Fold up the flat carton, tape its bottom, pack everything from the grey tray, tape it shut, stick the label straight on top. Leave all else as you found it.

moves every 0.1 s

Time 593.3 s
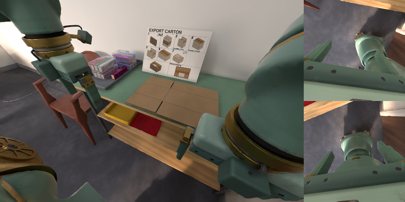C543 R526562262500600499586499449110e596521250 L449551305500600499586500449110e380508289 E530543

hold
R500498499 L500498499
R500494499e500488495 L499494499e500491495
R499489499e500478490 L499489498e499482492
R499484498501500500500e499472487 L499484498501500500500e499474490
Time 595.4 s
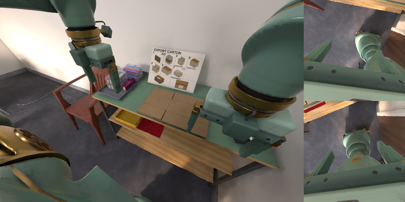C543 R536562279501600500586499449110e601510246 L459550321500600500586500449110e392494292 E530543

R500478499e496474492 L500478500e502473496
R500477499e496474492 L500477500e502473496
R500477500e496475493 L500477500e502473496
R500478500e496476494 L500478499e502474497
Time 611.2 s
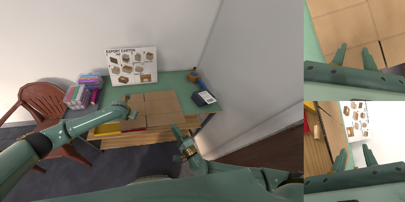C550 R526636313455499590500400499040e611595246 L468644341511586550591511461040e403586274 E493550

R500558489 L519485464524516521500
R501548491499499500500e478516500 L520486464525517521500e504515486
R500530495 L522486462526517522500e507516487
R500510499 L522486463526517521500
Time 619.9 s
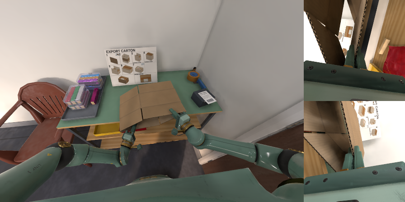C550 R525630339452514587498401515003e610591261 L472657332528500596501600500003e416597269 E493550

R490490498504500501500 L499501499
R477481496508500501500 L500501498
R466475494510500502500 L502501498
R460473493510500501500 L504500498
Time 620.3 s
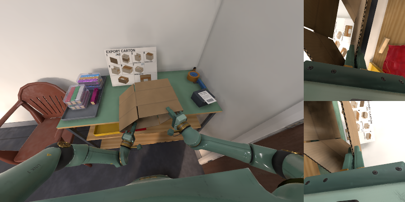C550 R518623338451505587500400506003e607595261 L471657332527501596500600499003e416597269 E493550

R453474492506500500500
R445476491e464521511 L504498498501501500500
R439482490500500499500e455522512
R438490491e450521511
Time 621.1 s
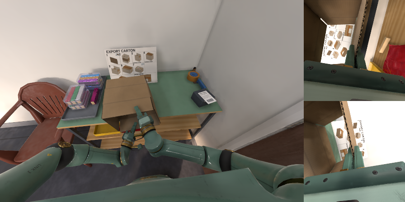C550 R472612330453497588502400498003e569610266 L472657332526500596500600500003e416598270 E493550

R450529495 L503501497
R464526497
R493510502
R522491507
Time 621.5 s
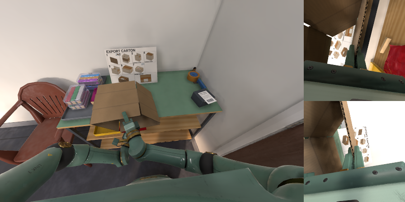C550 R458619328453498588502400499003e555612264 L472656332526499596500600501003e417598270 E493550

R544482511
R554482512e554491508
R552488512
R543490511 L501497496499502500500
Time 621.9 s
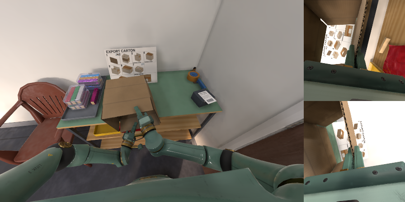C550 R477611331451498587502400499003e575609266 L472657332526500596500600500003e417598269 E493550

R526480511494501498500 L503482494495502500500
R510465512490502497500e506491515 L504463492491503499500
R503453516485503497500e493490525 L505447492486503498500
R502448520482503498500e482489531 L506440492483503497500e461453519
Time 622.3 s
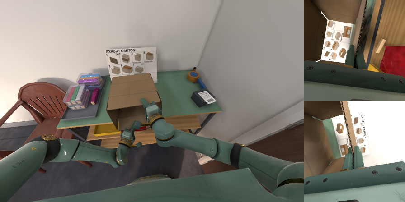C550 R484598337454513588499401514003e580605272 L473645329529513595501599486003e405588274 E493550

R503448524478503498500e471487536 L507437492480503497500e466449518
R503450528475503498500 L508437492477503497500e470445517
R504454531471504498500 L508437493475504497500e476440516
R506461531469504499500 L508439493473504496500e483433515
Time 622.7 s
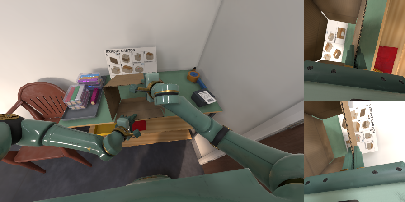C550 R486577348459546579495413549003e563598288 L476620325533543584504588454003e392565281 E493550

R509468529468504499500 L509439493471504497500e490422515
R511477526467504500500 L511439491468505497500e495413510
R513490516467504500500 L512445487467505497500e500413502
R514500506468504500500e500462525 L513450482467505497500e510416496
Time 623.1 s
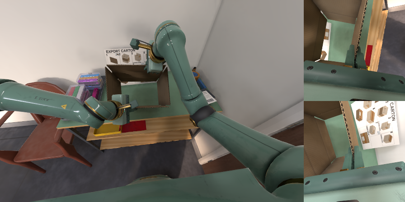C550 R490568359465578551497444583003e546581301 L479597321538575554502558418003e390531285 E493550

R517511494468503501500e530465524 L515458476468504497500e515430493
R522520485467504501500e549469520 L517465472469503498500e516453495
R523527476469504502500e551479511 L518476468471502499500e513478500
R520530471473503501500e543490503 L517483466473502499500e512492504
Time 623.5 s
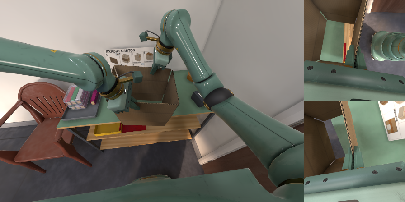C550 R498575355466593515502485599003e560569309 L485583309541591512497515401003e396510284 E493550

R512521479482502501500e526498499 L511490476483502498500e507499504
R505509490 L505495489493501498500
hold
hold
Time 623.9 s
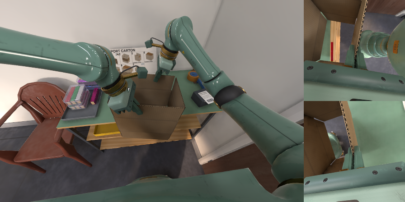C550 R501580349467594500504501600003e567567309 L488581303541591498496500400003e399509285 E493550

hold
B501500500
L501499500500500498500 B504500501
B507499502
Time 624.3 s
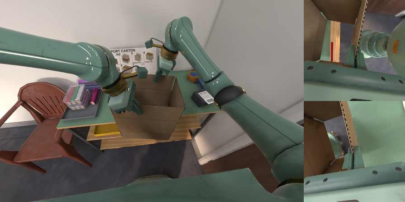C550 R501581349467594501504501600003e567567310 L488581303541591498496499400003e399509285 E493550

B510499502
B513499502
B515498503
B518497504
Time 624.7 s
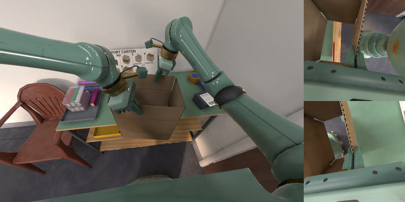C550 R501581349467594501504501600003e567567309 L488581303541591498496499400003e399509285 E493550

B520497504
B523497504
L500499500 B524497504
B526497505
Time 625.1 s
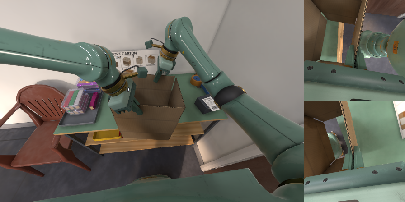C550 R501581349467594501504501600003e567567310 L488581303541591498496499400003e399509285 E493550

B526497505
B527497505
B527497505
B528496506
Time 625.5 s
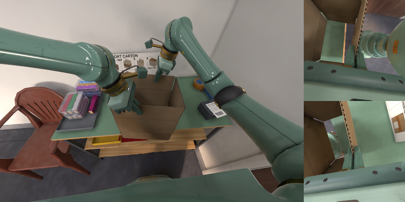C550 R501581349467594500504501600003e567567309 L488581303541591498496499400003e398509285 E493550

B527496506
B526497505
B525497504
L500498499501500498500 B524497505
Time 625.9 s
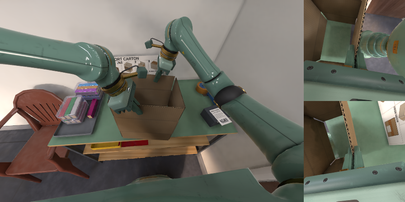C550 R501581349467594500504501600003e567567309 L488581303541591498496499400003e399509285 E493550

B522497505
B520498504
B518498503
B515498502
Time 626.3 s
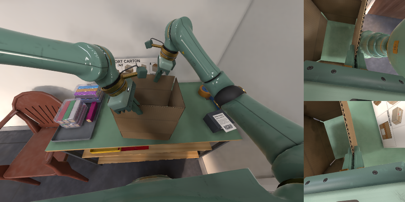C550 R501581349467594501504501600003e567567309 L488581303542591498496500400003e398509284 E493550

B512498502
B509499502
B506499502
hold
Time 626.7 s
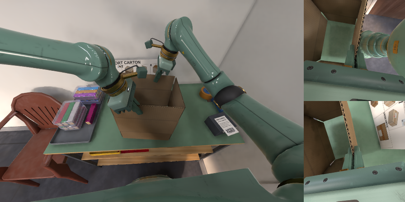C550 R501581349467594501504501600003e567567309 L488581303542591498496500400003e398509284 E493550

hold
hold
L501499499
hold
